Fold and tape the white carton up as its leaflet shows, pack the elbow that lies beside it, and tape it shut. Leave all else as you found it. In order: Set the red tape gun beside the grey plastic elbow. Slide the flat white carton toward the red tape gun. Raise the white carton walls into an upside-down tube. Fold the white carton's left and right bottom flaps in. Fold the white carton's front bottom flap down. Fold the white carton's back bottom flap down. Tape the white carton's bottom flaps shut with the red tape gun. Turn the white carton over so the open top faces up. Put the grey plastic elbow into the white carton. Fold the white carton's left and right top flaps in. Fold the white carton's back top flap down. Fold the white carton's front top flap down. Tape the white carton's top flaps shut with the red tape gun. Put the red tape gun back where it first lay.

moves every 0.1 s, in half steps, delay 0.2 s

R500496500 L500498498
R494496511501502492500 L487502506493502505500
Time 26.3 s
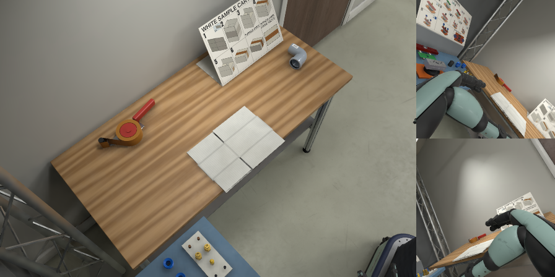C560 R699814433417509445447461575081t513490603i518589604m503589605e815804424 L618795304482506598598491519081t513510603i518411604m503411605e702809218

R483494530505508479500 L467510519482508513500
R475492543507510471500 L465508531473510518500
R473492546507510467500 L480500535471510518500
R473494546509512467500 L492492537471510518500
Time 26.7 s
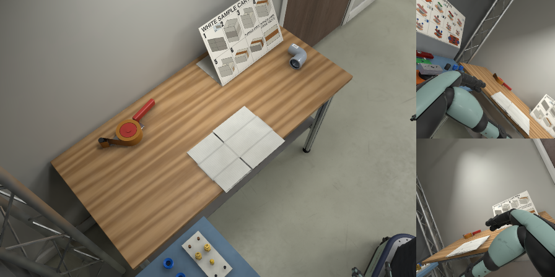C560 R696814437416519449445465576081t513490603i518589604m503589605e815802426 L614797307485514598599500515081t513510603i518411604m503411605e696808218

R475492545509512469500 L498488540471512520500
R475490545507512469500 L502488541471512518500
R475492545507512467500 L502488539471510518500
R473494544509510467500 L502490539473512518500
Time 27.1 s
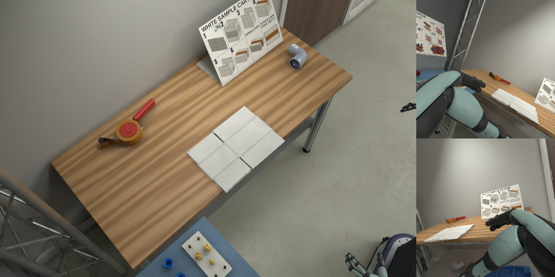C560 R690814448420541457444474579081t513490603i518589604m503589605e810794435 L612796316489534593599516505081t513510603i518411604m503411605e683805218

R473492544509510469500 L502490541473512518500
R475490545509512469500 L504488539471510520500
R475492547509512467500 L506488537471512520500
R475492547509512467500 L508488538473512518500
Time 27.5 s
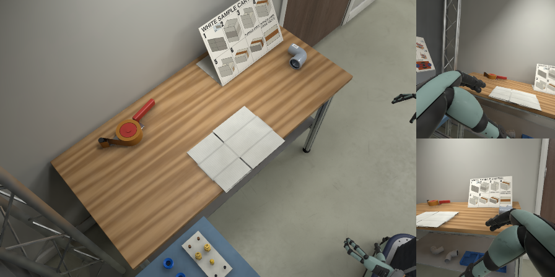C560 R683814459429562466446483582081t513490603i518589604m503589605e801783444 L612795325491552585595529492081t513510603i518411604m503411605e670800221

R473490544507512469500 L508488538473512518500
R473492544507512469500 L511490536471512518500
R473492544509510467500 L513490534471510518500
R471492544509510467500 L513490536473512518500
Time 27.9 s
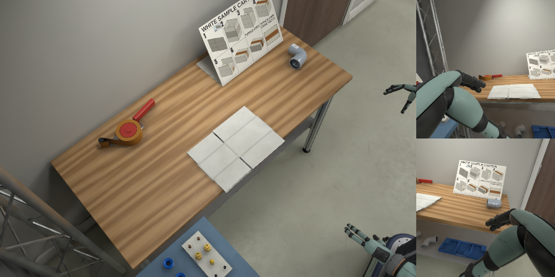C560 R678813469444579476450491586081t513490603i518589604m503589605e789775450 L613794333489568572589539477081t513510603i518411604m503411605e658793225

R471494544509512467500 L509492536473512518500
R471494544509512469500 L503492535473512518500
R471494544509510469500 L500492536471512520500
R479494531508508477500 L502494537471512520500
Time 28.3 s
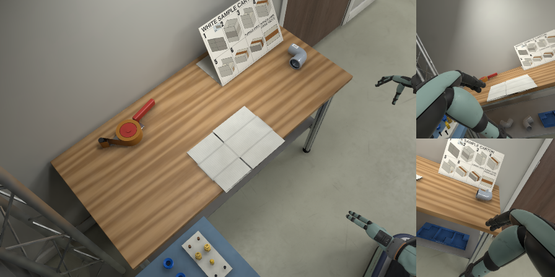C560 R672813480464592485456497590081t513490603i518589604m503589605e774774453 L614793341484581557580544460081t513510603i518411604m503411605e646786233

R492496513504504490500 L502494539473512518500
L502492539473512518500
L502492537473510518500
R502496498 L502494529480508513500
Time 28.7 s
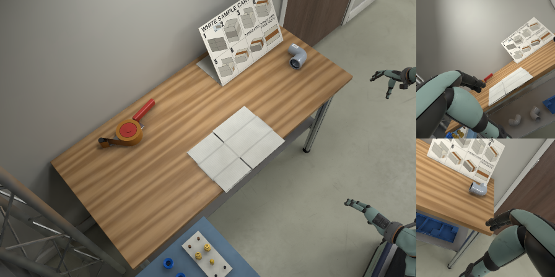C560 R668813486476597489459500591081t513490603i518589604m503589605e762773453 L613793349476589540570544444081t513510603i518411604m503411605e637782244

hold
hold
L503498496500500500500
hold
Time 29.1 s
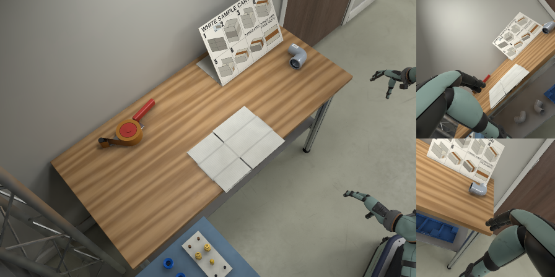C560 R668813486476596489459500591081t513490603i518589604m503589605e762773453 L613793354470591530564542435081t513510603i518411604m503411605e632781253

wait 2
L500496498
R503494496
hold
L503496496
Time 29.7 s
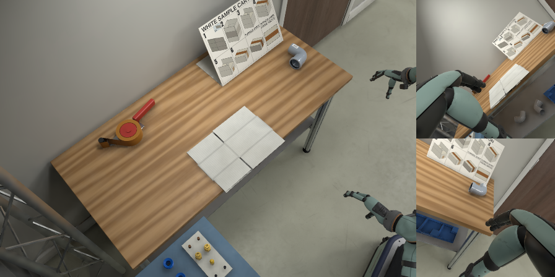C560 R668813486476596489459500591081t513490603i518589604m503589605e762773453 L613793354470591530564542435081t513510603i518411604m503411605e632781253

hold
hold
hold
B503500501
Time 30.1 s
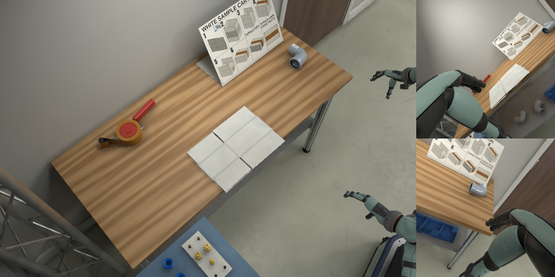C560 R668813486476596489459500591081t513490603i518589604m503589605e762773453 L613793354470591530564542435081t513510603i518411604m503411605e632780253

R502496498 B508501503
B514502506
B520503508
B525503510
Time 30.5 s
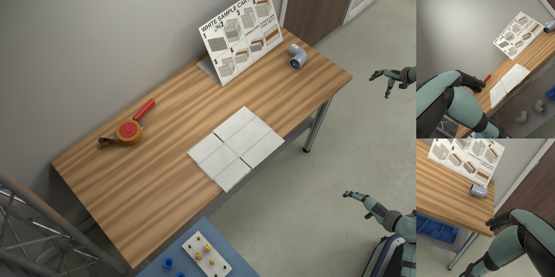C560 R666812486476596489459500591081t513490603i518589604m503589605e760773454 L612792354470591530564542436081t513510603i518411604m503411605e631780253

B530504512
B535505514
B539505516
B543506518
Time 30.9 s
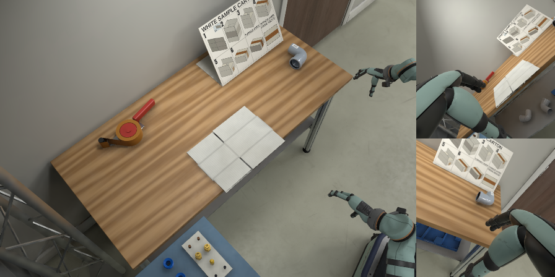C560 R649813489476596488456500590081t513490603i518589604m503589605e746773459 L599792355469591529566542438081t513510603i518411604m503411605e623781255

B548507520
B552507521
B555508523
B558508524
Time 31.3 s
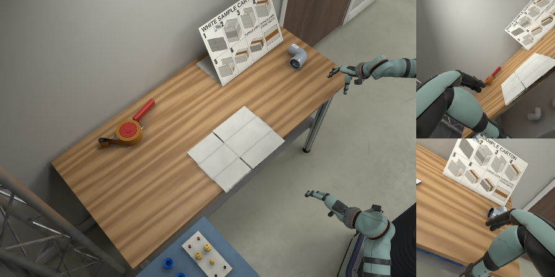C560 R622812492477596487451500587081t513490603i518589604m503589605e722773468 L580792355468591527570542442081t513510603i518411604m503411605e610781257

B561508525
B563509526
B565510526
B566510527
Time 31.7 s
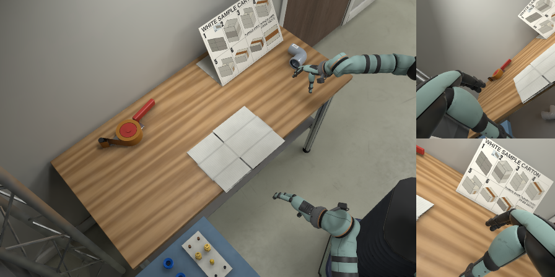C560 R585813494478596485444500583081t513490603i518589604m503589605e688773477 L554793354466591524574542447081t513510603i518411604m503411605e592781258

B566510527
B567510527
B567510528
B567509528
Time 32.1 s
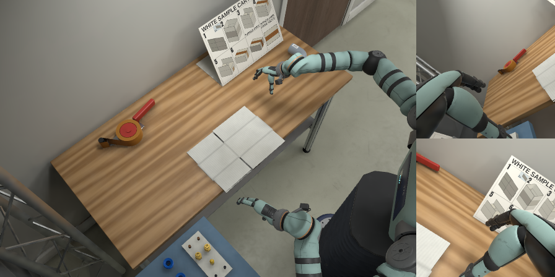C560 R544813493479596484437500578081t513490603i518589604m503589605e649773484 L525793351464591521578542454081t513510603i518411604m503411605e571780258

B566509527
B565510526
B563509526
B561509525
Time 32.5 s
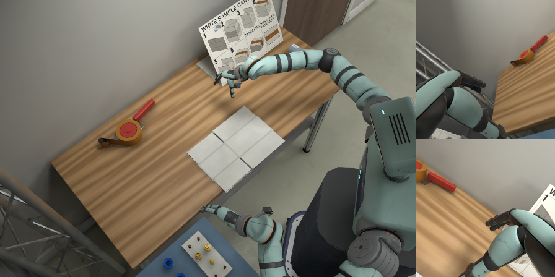C560 R504813488481596482431500572081t513490603i518589604m503589605e608773488 L496793345462591518582542460081t513510603i518411604m503411605e550780257

B557508524
B554508522
B551507521
B547506519
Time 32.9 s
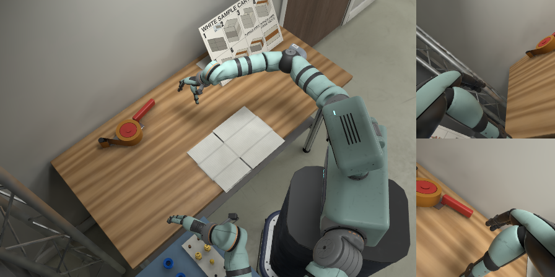C560 R468813481482597481426500567081t513490603i518589604m503589605e571773489 L471793338461591515584542467081t513510603i518411604m503411605e531780254

B544506518
B539506516
B534505514
B529504512
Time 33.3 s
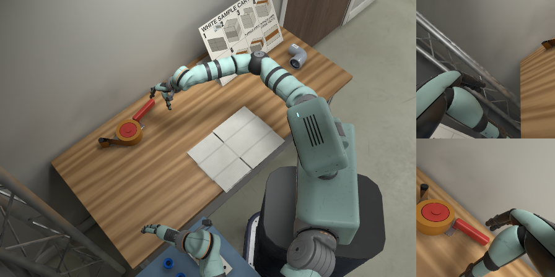C560 R440813473484596480422500563081t513490603i518589604m503589605e542773488 L452793331460591513586542472081t513510603i518411604m503411605e517780250

B524503510
B519502507
B513501505
B507501503
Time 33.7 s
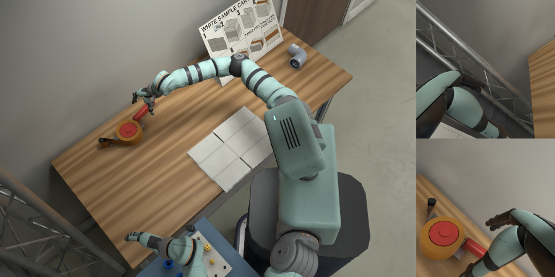C560 R424813468484597479420500560081t513490603i518589604m503589605e524773486 L441793326460591512587542475081t513510603i518411604m503411605e508780247

hold
hold
hold
hold
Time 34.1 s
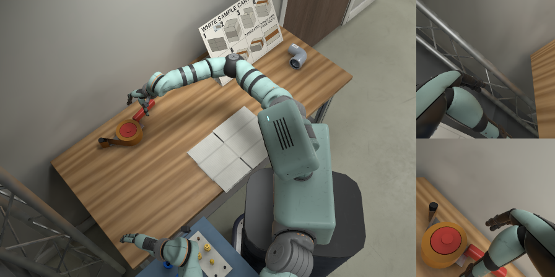C560 R421813467484596479419500559081t513490603i518589604m503589605e519773486 L439793325460591511587542475081t513510603i518411604m503411605e505780247

hold
R489528517t500503501i500497501m500496500
R481554531500502500500t500509501i500491501m500491500
R480564537t500512501i500489501m500488500
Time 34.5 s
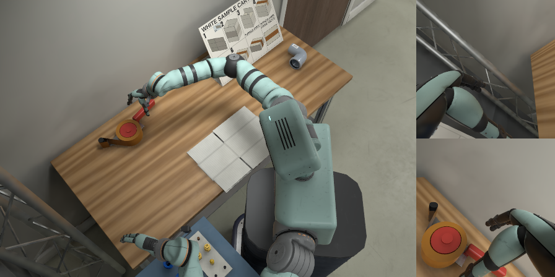C560 R421813467484596479419500559081t513490603i518589604m503589605e519773485 L439793325460591511587542475081t513510603i518411604m503411605e505780247

R480566537502502500500t500512500i500488500m500488500
R481566533502502500500t500502500i500500499m500499500
R484566528t500511500i500494500m500496500
R491564521t500504500i500496500m500495500
